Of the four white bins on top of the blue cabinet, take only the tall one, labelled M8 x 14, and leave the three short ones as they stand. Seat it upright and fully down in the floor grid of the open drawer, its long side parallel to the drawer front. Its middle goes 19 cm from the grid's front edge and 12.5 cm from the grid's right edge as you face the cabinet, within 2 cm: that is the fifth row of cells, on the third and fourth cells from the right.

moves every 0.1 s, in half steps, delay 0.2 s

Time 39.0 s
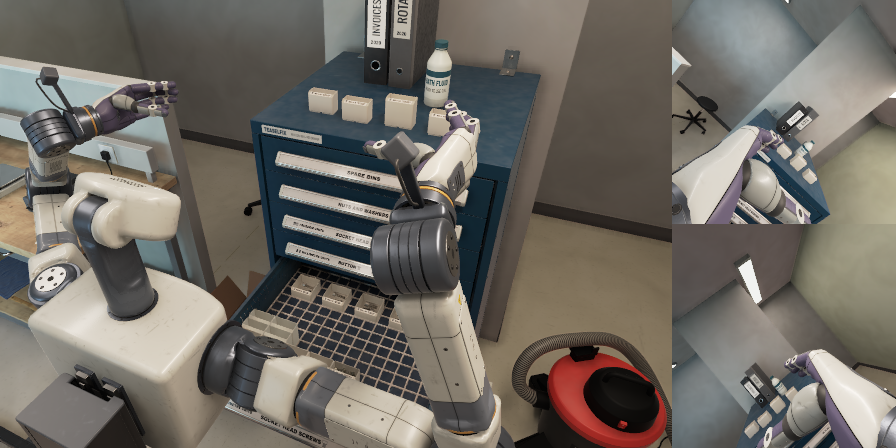C537 R529568394465506593590475536096t515488623i521606624m504606625r487607622l472604602e544651329 L418592483599506513512505401096t515512623i521394624m504394625r487393622l472396602e331649493

hold
B500500497
B500499491
B500499482
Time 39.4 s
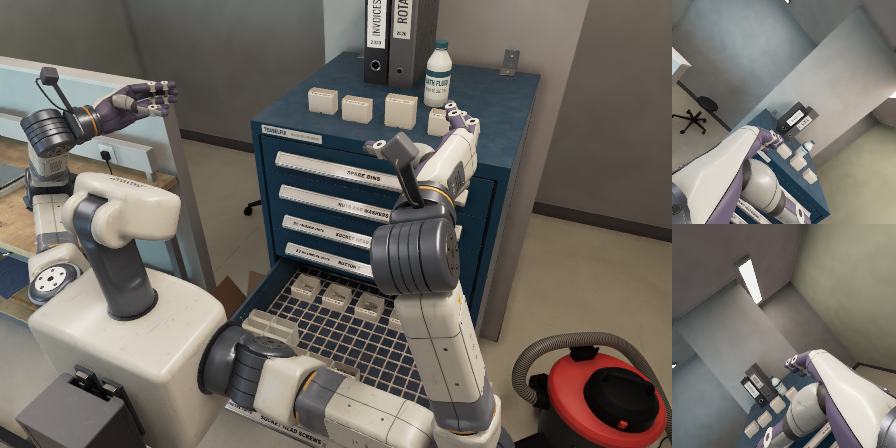C537 R529568394465506593590475535096t515488623i521606624m504606625r487607622l472604602e544651329 L418592483599506512512505401096t515512623i521394624m504394625r487393622l472396602e331649493

B500498472
B500498463
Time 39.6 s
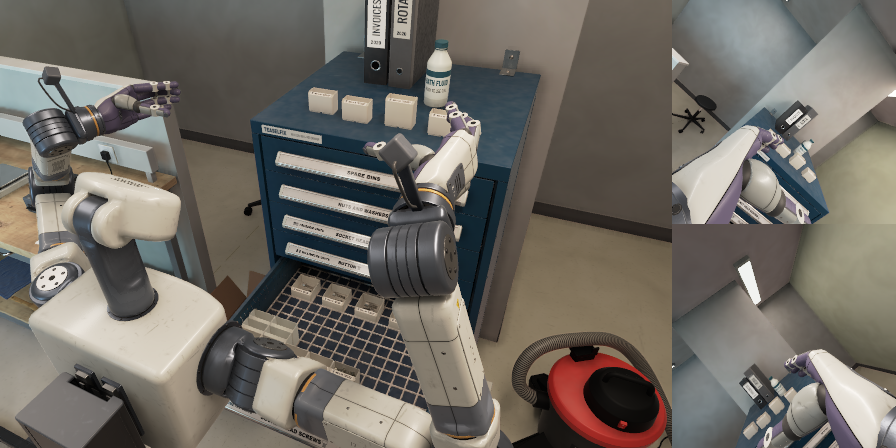C537 R529568392467507594591475534096t515488623i521606624m504606625r487607622l472604602e544651327 L419592483599506511511505401096t515512623i521394624m504394625r487393622l472396602e333649494

B500497455
B500497447
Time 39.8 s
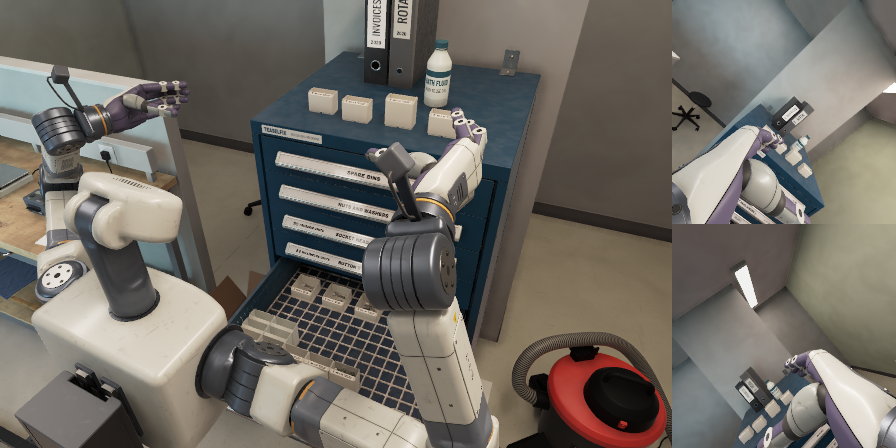C537 R530568384473506596593475528096t515488623i521606624m504606625r487607622l472604602e540651318 L427592482600506504504505400096t515512623i521394624m504394625r487393622l472396602e341649499

B501496439
B501496434
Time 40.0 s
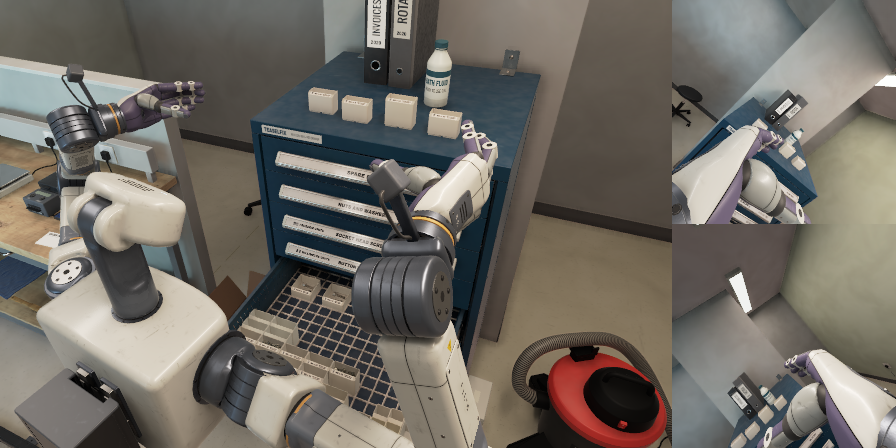C537 R531568378478506597594475523096t515488623i521606624m504606625r487607622l472604602e538652313 L433592481600506499499505400096t515512623i521394624m504394625r487393622l472396602e346649501

B501495430
B501495425
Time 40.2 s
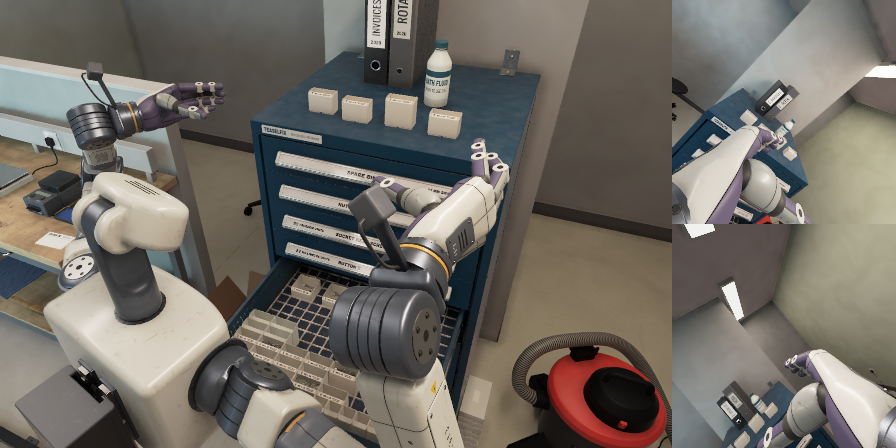C537 R531568366487506599596475514096t515488623i521606624m504606625r487607622l472604602e533652302 L443592478599506489489505401096t515512623i521394624m504394625r487393622l472396602e358649507

B501495422
B502495419
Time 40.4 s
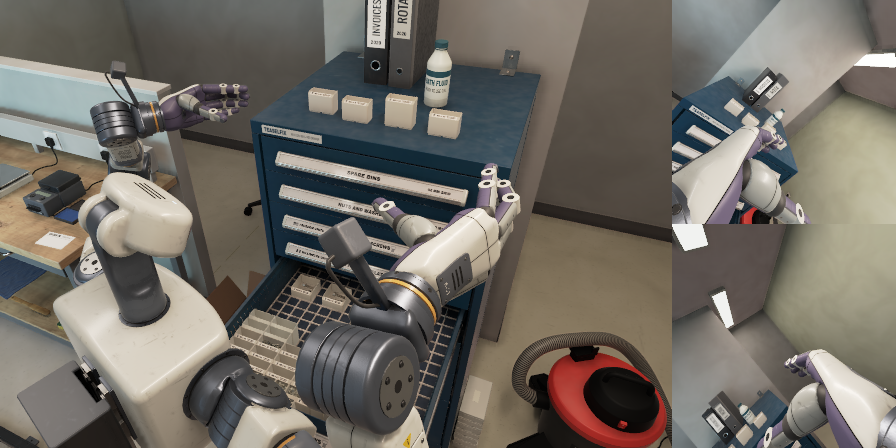C537 R530568353498506600597475503096t515488623i521606624m504606625r487607622l472604602e525652290 L455592474597506479478505403096t515512623i521394624m504394625r487393622l472396602e373649512

B503495418
B503495418
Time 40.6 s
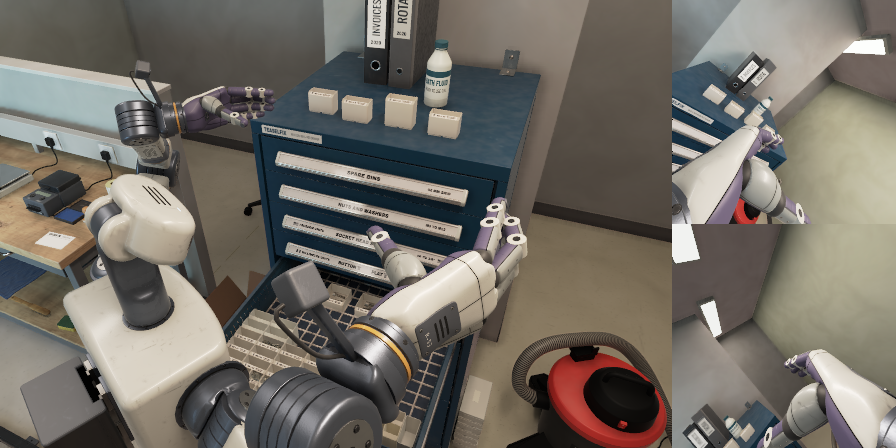C537 R527568339510506599597475492096t515488623i521606624m504606625r487607622l472604602e515652277 L467592468594506467467505406096t515512623i521394624m504394625r487393622l472396602e390649515

B503495419
B503496422
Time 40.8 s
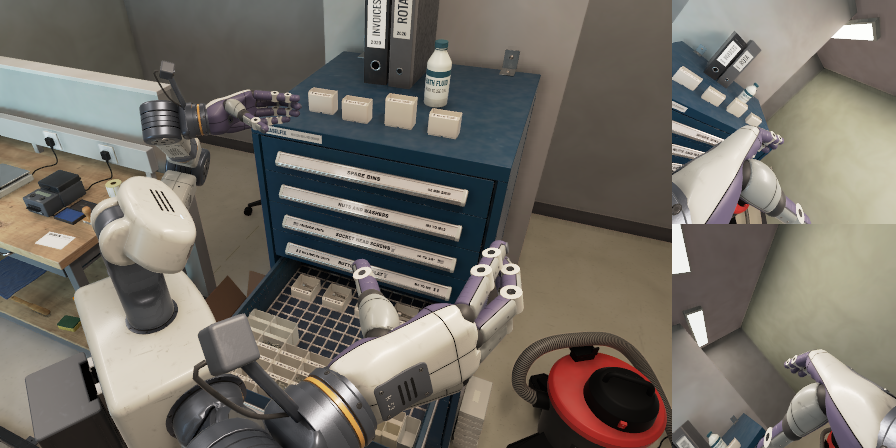C537 R521568322525506596594475477096t515488623i521606624m504606625r487607622l472604602e496652260 L482592459588506453452505412096t515512623i521394624m504394625r487393622l472396602e418649517

B503496425
B503497430
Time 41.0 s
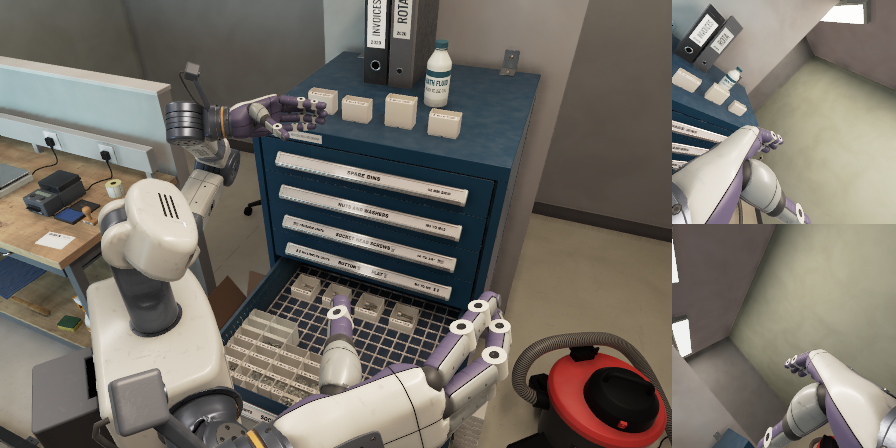C537 R517568313534506594592475468096t515488623i521606624m504606625r487607622l472604602e490652255 L491592452583506445445505417096t515512623i521394624m504394625r487393622l472396602e427649517

B503497436
B502497441
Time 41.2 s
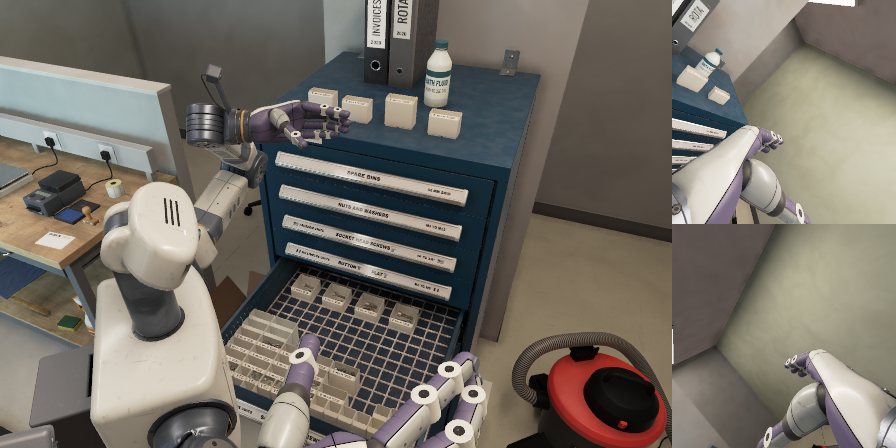C537 R510568301544506589587475458096t515488623i521606624m504606625r487607622l472604602e476652247 L500592443577506436436505424096t515512623i521394624m504394625r487393622l472396602e444649514

B503498447
B503499455
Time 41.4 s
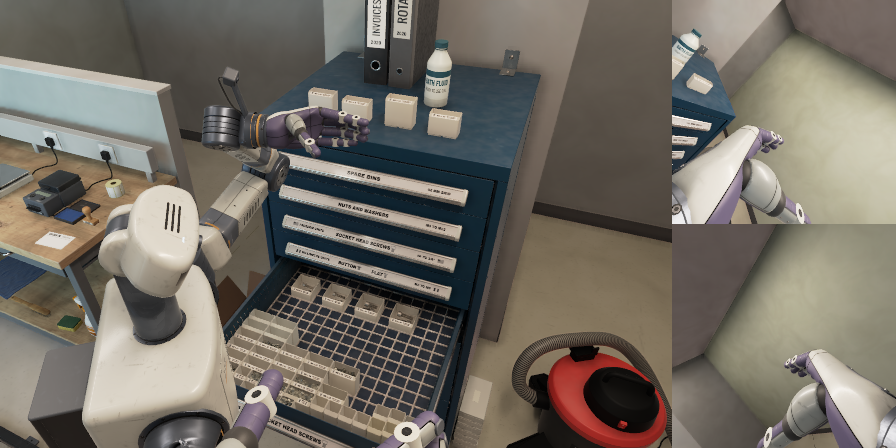C537 R503568293553506585583475450096t515488623i521606624m504606625r487607622l472604602e464652242 L506592435570506429429505430096t515512623i521394624m504394625r487393622l472396602e458649511

B502499464
B501499473
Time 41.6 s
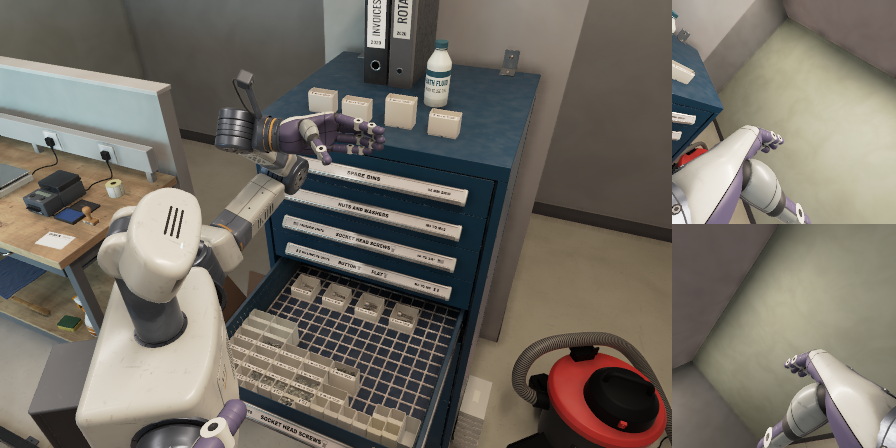C537 R497568287559506580579475444096t515488623i521606624m504606625r487607622l472604602e453651239 L511592428565506424424505436096t515512623i521394624m504394625r487393622l472396602e470649507

B500499482
B500500492
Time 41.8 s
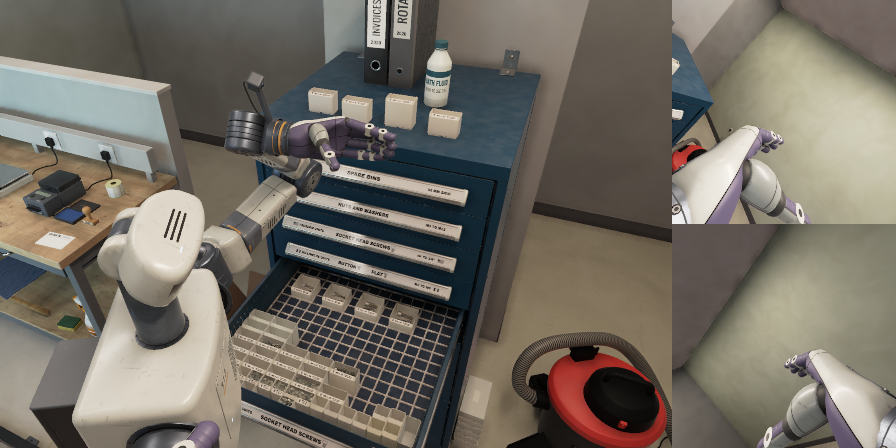C537 R493568283563506577576475440096t515488623i521606624m504606625r487607622l472604602e446651237 L514592423561506421420505440096t515512623i521394624m504394625r487393622l472396602e478649504

hold
hold
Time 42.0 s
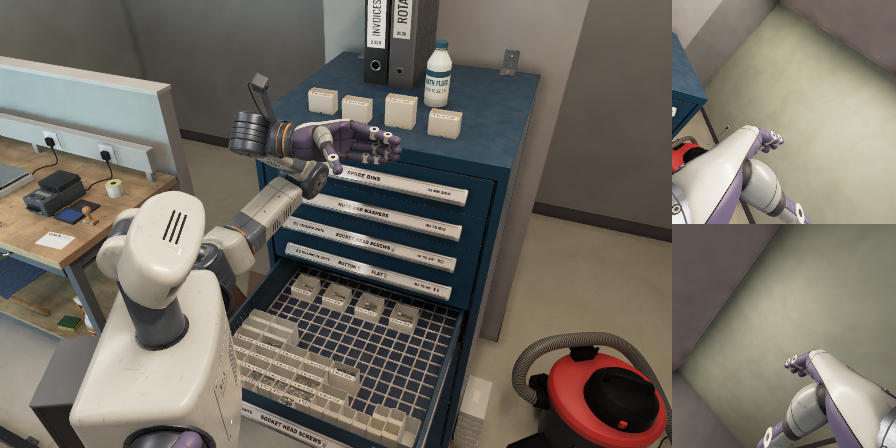C537 R491568281565506576575475438096t515488623i521606624m504606625r487607622l472604602e442651236 L515592421559506419419505441096t515512623i521394624m504394625r487393622l472396602e482649502

hold
hold
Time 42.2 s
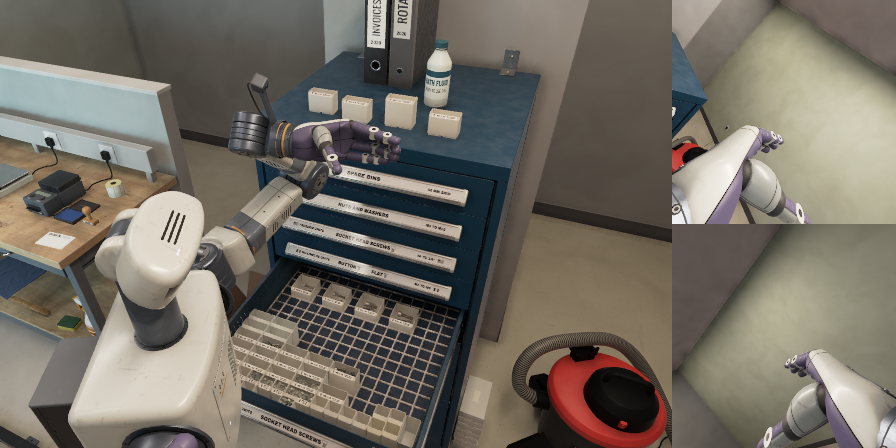C537 R491568281565506576575475438096t515488623i521606624m504606625r487607622l472604602e441651236 L515592421559506419419505441096t515512623i521394624m504394625r487393622l472396602e483649502

hold
hold
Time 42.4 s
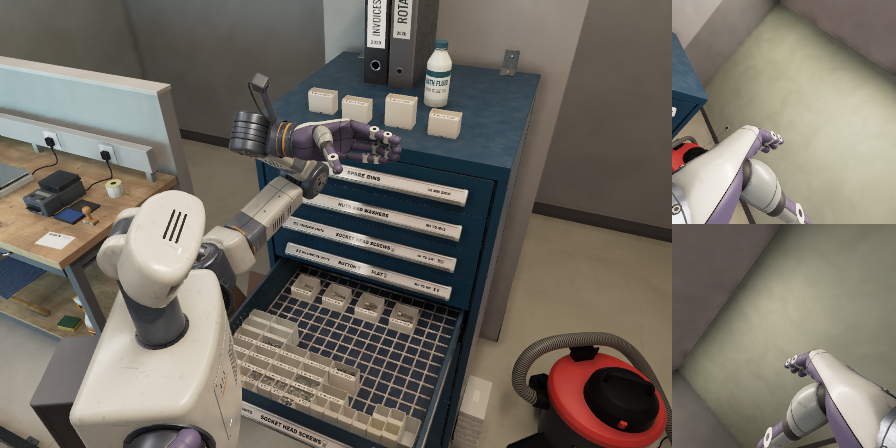C537 R491568282565507576575475438096t515488623i521606624m504606625r487607622l472604602e442651236 L515592422559506419419505441096t515512623i521394624m504394625r487393622l472396602e482649502

hold
hold
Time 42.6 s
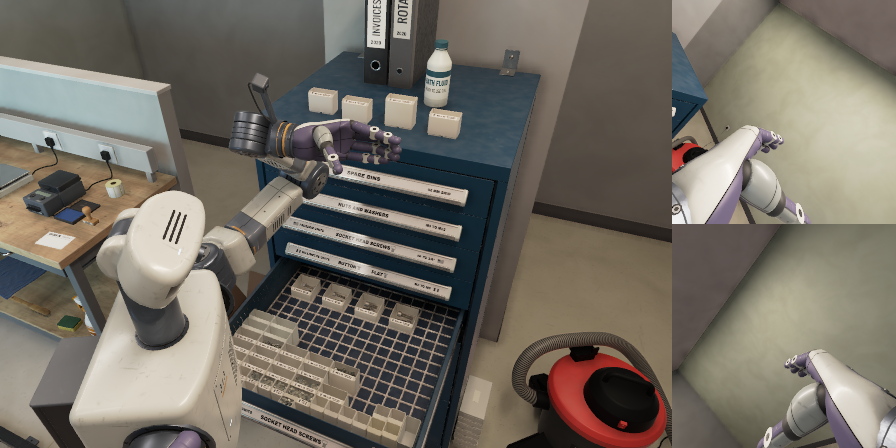C537 R491568281565506576575475438096t515488623i521606624m504606625r487607622l472604602e442651236 L515592421559506419419505441096t515512623i521394624m504394625r487393622l472396602e482649502

L502502508502498501500t500498501i500502501m500502500r500502500l500502501
L503502518503498502500t500489501i500512501m500512500r500512500l500509505
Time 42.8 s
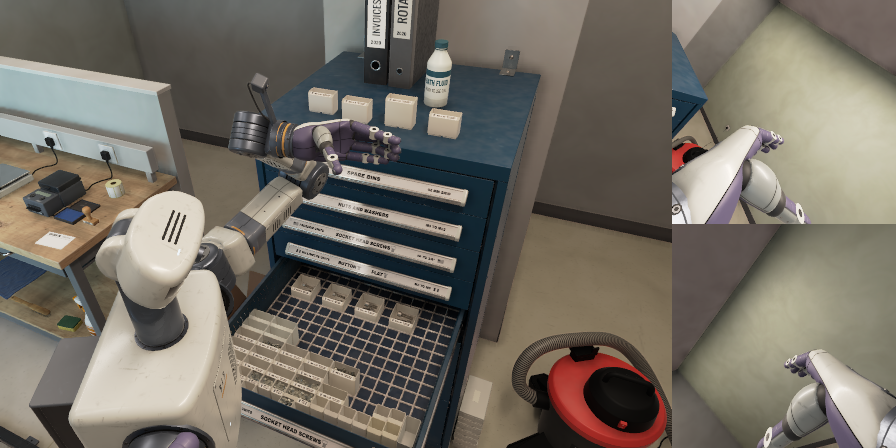C537 R491568281565506576575475438096t515488623i521606624m504606625r487607622l472604602e442651236 L515592421559506419419505441096t515512623i521394624m504394625r487393622l472396602e482649502

L505504534507496504500r500512500l500508504
L507508551510494506500t500494500i500505500m500505500r500505500l501507503
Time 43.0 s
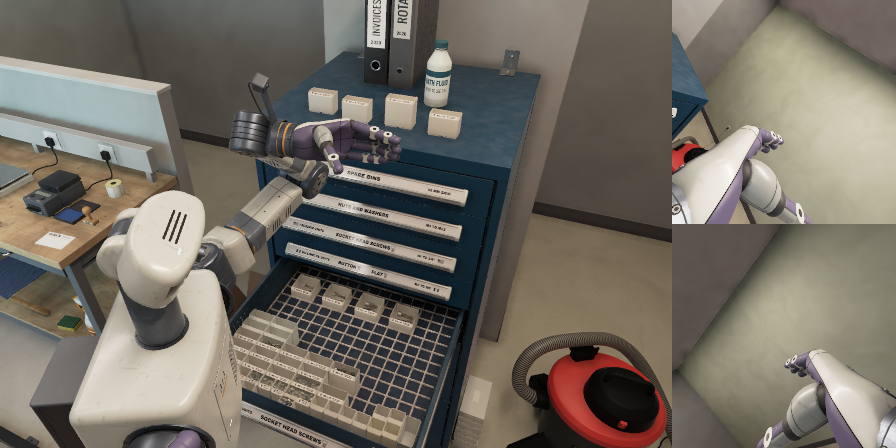C537 R491568281565506576575475438096t515488623i521606624m504606625r487607622l472604602e442651236 L516592423560507420420505441095t515508624i521399625m504397625r487397622l472399604e481649503

L510512572515490509500t500498500i500499500m500501500r500504500
L513512590519488511500t500492501i500504500m500503500
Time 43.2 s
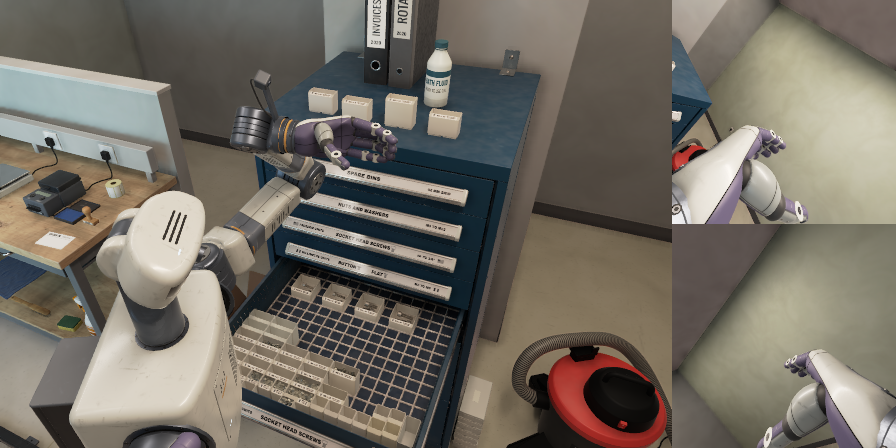C537 R491568281565506576575475438096t515488623i521606624m504606625r487607622l472604602e442651236 L516593426560510421420505440081t515502624i521406625m504404625r487404622l472404607e480650504

L518514602521486512500t500497500i500503500r500503500
L519516607522486513500t500491501i500504501m500502500
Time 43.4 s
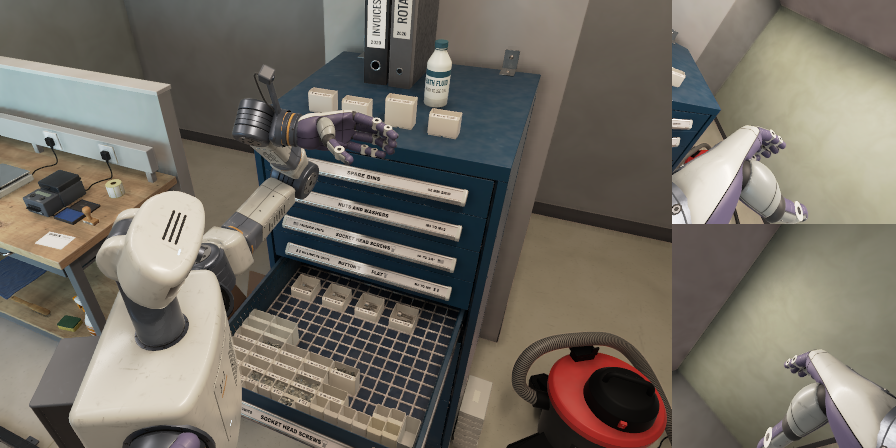C537 R491568281565506576575475438096t515488623i521606624m504606625r487607622l472604602e442651236 L517594434563516424422506437082t515501624i521404626m504404625r488405622l473409608e476652506

L521516608521486515500t500502500i500499500
L519516607521486515500
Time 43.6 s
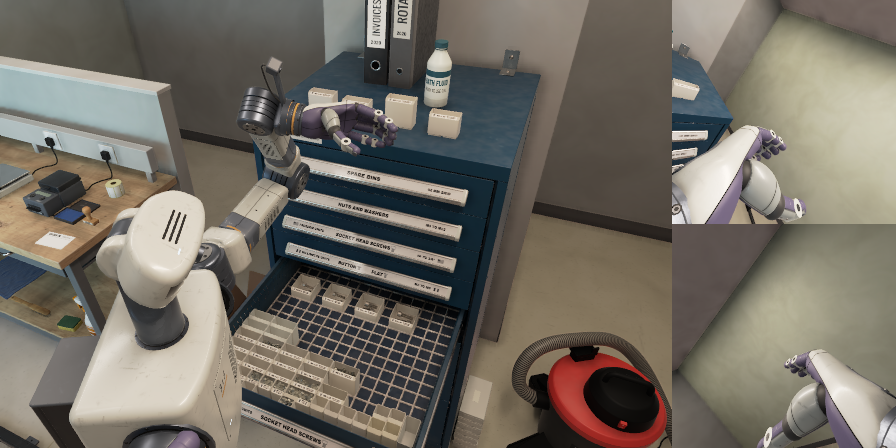C537 R491568282565506576575475438096t515488623i521606624m504606625r487607622l472604602e442652236 L520597448566527430426508433074t515497625i521408626m504407625r488407622l474409608e468655511

L521516608522486513500
L521516608522484513500
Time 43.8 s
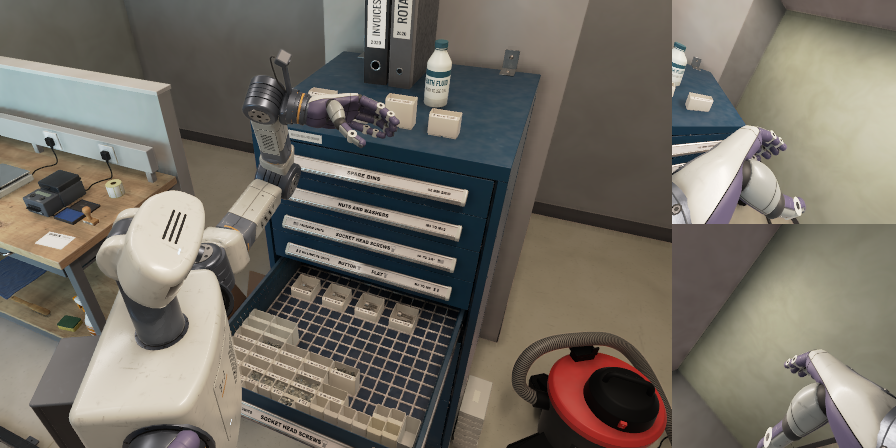C537 R491568281565506576575475438096t515488623i521606624m504606625r487607622l472604602e442651236 L522599459567535435428509431075t515497625i521408626m504407625r488407622l474409608e463657513

L522518607522484513500
L522518607522486513500
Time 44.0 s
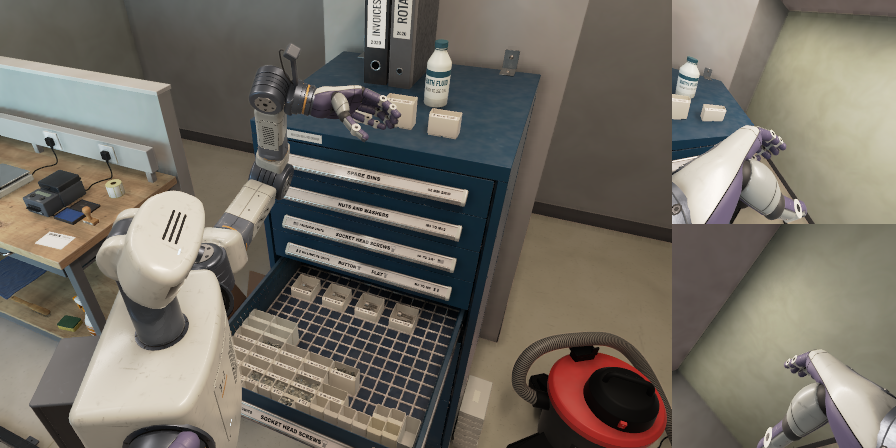C537 R491568281565506576575475438096t515488623i521606624m504606625r487607622l472604602e442652236 L524600468568541440431511429076t515498625i521407626m504407625r488407622l474409608e460657514

L523518608522486513500
L523516608522484513500
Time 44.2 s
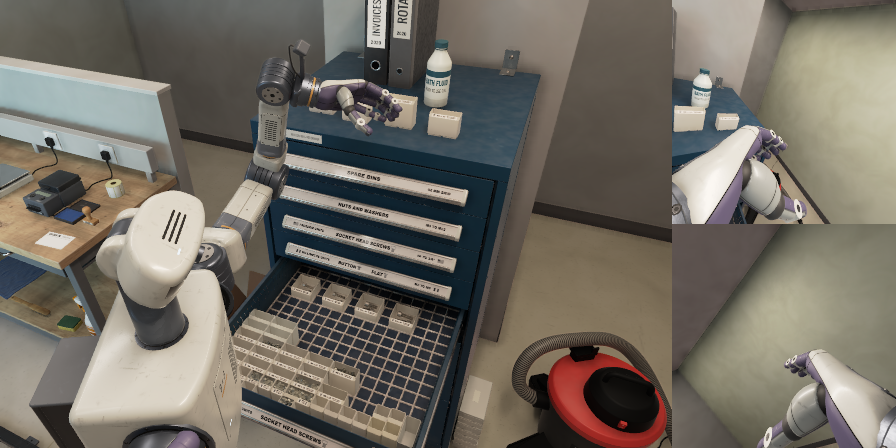C537 R491568281565506576575475438096t515488623i521606624m504606625r487607622l472604602e442652236 L527603482569551449434514426077t515499625i521407626m504407625r488407622l474409608e456658515

L523516608522484513500
L523516608522484513500
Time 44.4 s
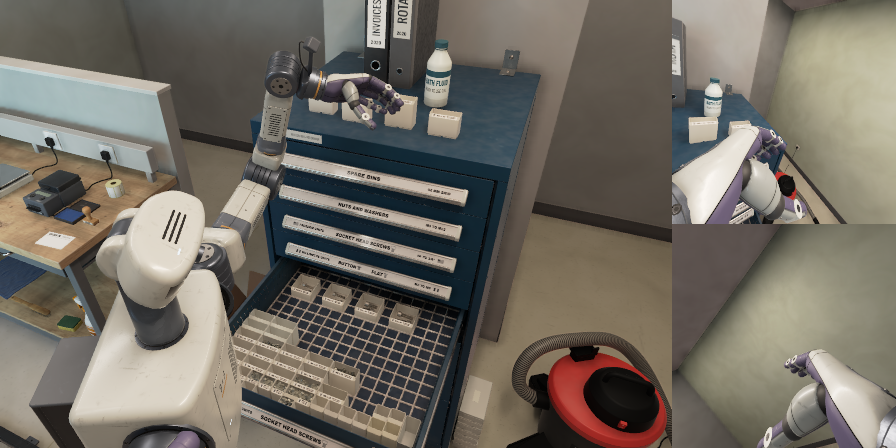C537 R491568281565506576575475438096t515488623i521606624m504606625r487607622l472604602e442652236 L528604490569556454436516424077t515499625i521407626m504407625r488407622l474409608e455658515

L524518606522486513500e493492500
L524520606522486513500e500494500
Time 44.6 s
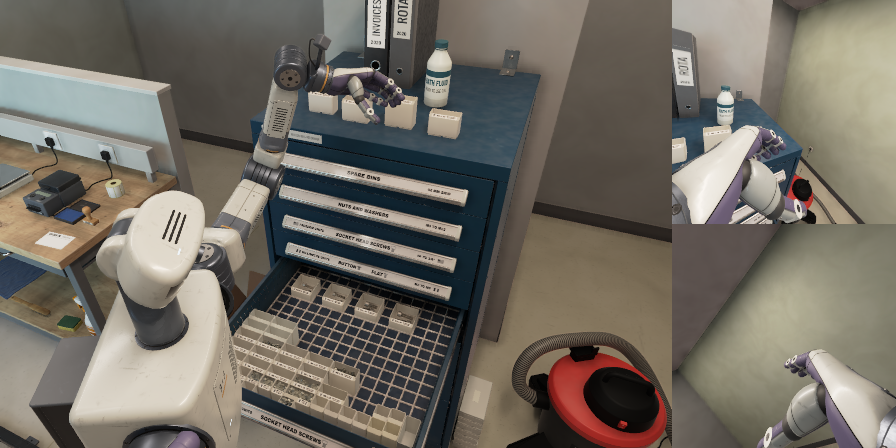C537 R491568281565506576575475438096t515488623i521606624m504606625r487607622l472604602e442651236 L531607504568564464440519422077t515499625i521407626m504407625r488407622l474409608e455658515

L524518606523484512500e508496498
L528518604523484512500e516494496
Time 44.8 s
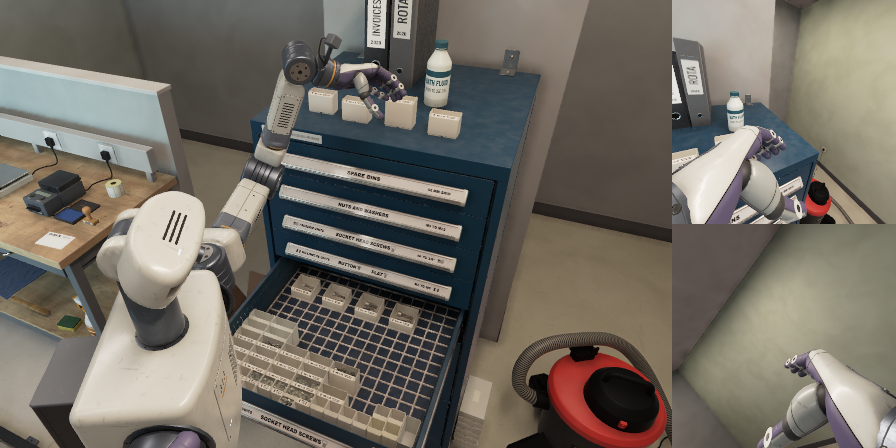C537 R491568281565506576575475438096t515488623i521606624m504606625r487607622l472604602e441652236 L533608513566569470442522421077t515499625i521407626m504407625r488407622l474409608e455657515

L529520606522484513500e515492495
L528520604522486513500
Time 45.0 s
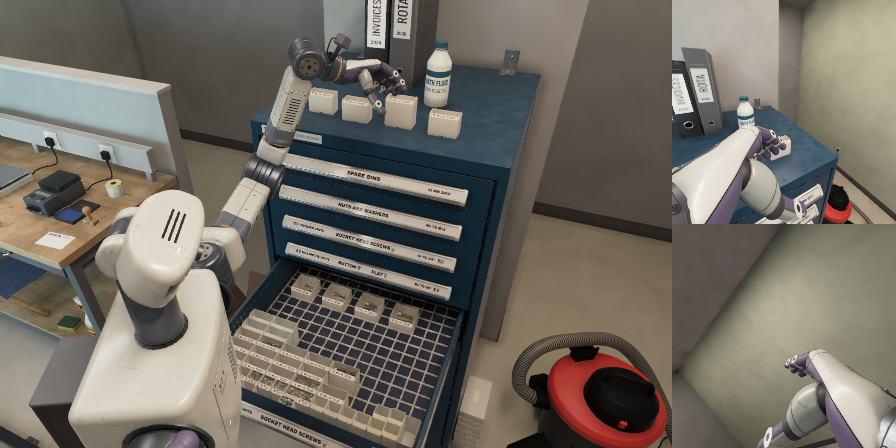C537 R491568282565506576575475438096t515488623i521606624m504606625r487607622l472604602e442651236 L536610524564574480445526420077t515499625i521407626m504407625r488407622l474409608e455657515

L528520604520488510500
L528520604518488509500
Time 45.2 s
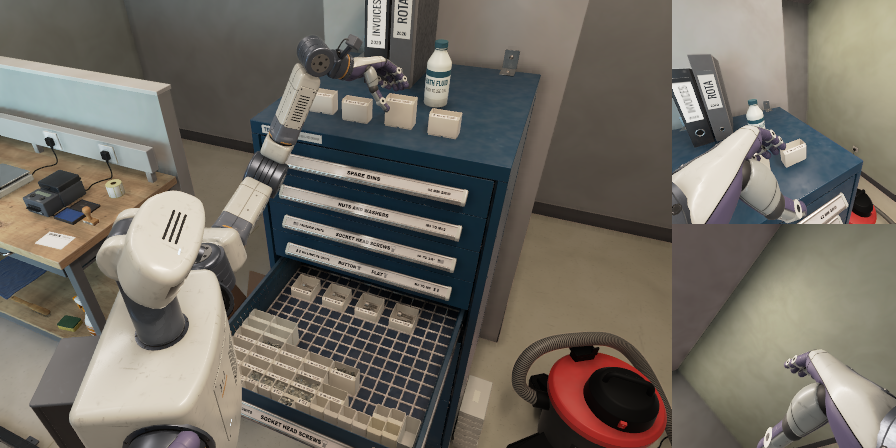C537 R491568281565506576575475438096t515488623i521606624m504606625r487607622l472604602e442652236 L538613535561578488448529420077t515499625i521407626m504407625r488407622l474409608e457656515

L528520601513490506500
L527518594510494503500
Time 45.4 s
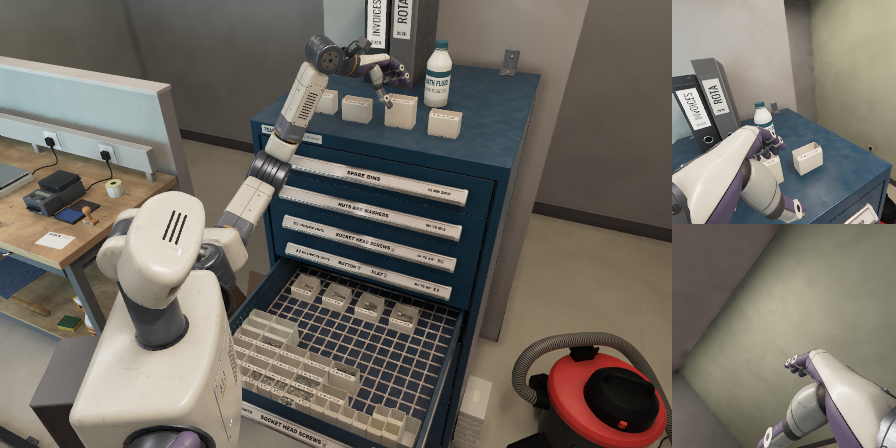C537 R491568281565506576575475438096t515488623i521606624m504606625r487607622l472604602e441651236 L541615546558581496450532420077t515499625i521407626m504407625r488407622l474409608e459655514

L525516583506496501500
L521512566
